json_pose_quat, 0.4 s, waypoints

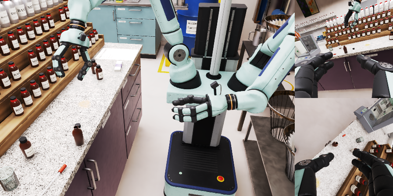R 481 -616 287, 57 -5 -82, 56 -71 43, 54, tips 0 -41 177, 15 35 178, -15 35 178. L 519 -178 198, 13 -98 -17, -98 -9 -20, 68, tips 0 49 176, 15 -42 178, -15 -42 178. Camera 1229 -157 722, -81 -16 -56, -18 98 -1
{"right": {"position": [0.481, -0.616, 0.287], "rotation": [0.136, 0.885, 0.358, 0.266], "gripper": 0.054, "thumb": [0.000, -0.041, 0.177], "index": [0.015, 0.035, 0.178], "middle": [-0.015, 0.035, 0.178]}, "left": {"position": [0.519, -0.178, 0.198], "rotation": [0.374, 0.522, -0.560, 0.524], "gripper": 0.068, "thumb": [0.000, 0.049, 0.176], "index": [0.015, -0.042, 0.178], "middle": [-0.015, -0.042, 0.178]}}

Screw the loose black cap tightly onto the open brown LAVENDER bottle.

{"right": {"position": [0.478, -0.639, 0.227], "rotation": [0.108, 0.865, 0.464, 0.160], "gripper": 0.045, "thumb": [0.000, -0.035, 0.176], "index": [0.015, 0.032, 0.178], "middle": [-0.015, 0.032, 0.178]}, "left": {"position": [0.519, -0.245, 0.175], "rotation": [0.363, 0.551, -0.550, 0.512], "gripper": 0.066, "thumb": [0.000, 0.046, 0.177], "index": [0.015, -0.043, 0.178], "middle": [-0.015, -0.043, 0.178]}}
